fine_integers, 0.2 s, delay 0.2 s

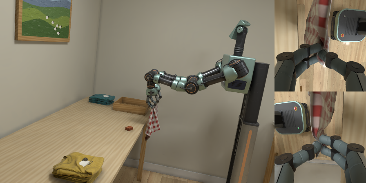R 603 -72 171, -20 15 -97, 98 -1 -20, 0, tips 0 -6 142, 12 6 144, -12 7 144. L 605 75 171, -21 -15 -97, -98 2 21, 0, tips 0 5 143, 12 -6 145, -12 -8 146. Base. Camera 415 1979 646, 17 -97 -19, -97 -19 12
60323,-7179,17142,-20706,-20199,612,0,0,-568,14190,1152,623,14422,-1152,707,14437,60495,7508,17100,20418,-20426,-602,0,0,516,14272,1151,-622,14471,-1151,-806,14563,0,0,0

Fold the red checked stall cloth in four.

60275,-7194,13179,-20703,-20192,628,0,0,1103,13218,1152,-689,13757,-1151,-715,13734,60489,7458,13182,20415,-20428,-599,0,0,-1376,13145,1152,791,13768,-1151,984,13716,17,-27,-1
